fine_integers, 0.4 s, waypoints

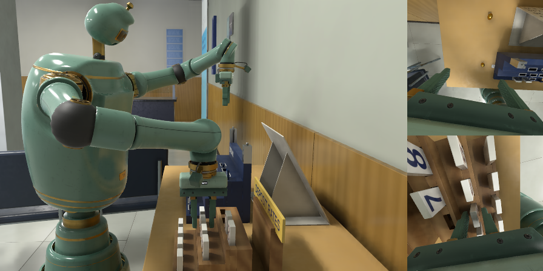R 472 -318 82, 0 0 -100, -98 -18 0, 30. L 477 352 323, 0 0 -100, 0 -100 0, 110. Base. Camera 580 -1152 441, -13 98 -17, 99 13 1
47166,-31759,8168,-24048,20128,-4,2982,47673,35185,32284,-31415,-14,16,11000,0,0,0

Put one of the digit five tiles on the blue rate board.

47163,-31626,8110,-24040,20129,-14,2982,47693,35194,32261,-31415,-8,18,11000,16,18,-1
